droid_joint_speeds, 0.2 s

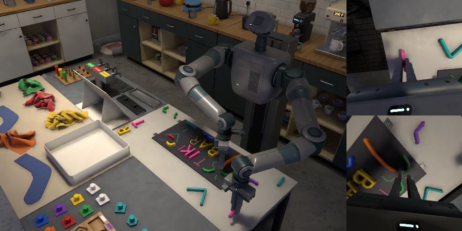R joints 95 -9 -107 81 -87 69 -38, 554 199 65, 8 6 -100, 78 62 10, 19. L joints 80 46 -83 70 -97 87 26, 712 422 60, 0 0 -100, 4 -100 0, 10. Torso joints 639. Base. Camera 1480 905 1171, -54 -62 -57, -75 66 -1

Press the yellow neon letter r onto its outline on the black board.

[0.08, 0.55, -0.07, 0.40, -0.02, 0.00, 0.70, 0.54, 0.01, -0.08, 0.00, 0.53, -0.04, 0.10, 0.57, 1.00, 0.000, 0.000, 0.000, 0.00]
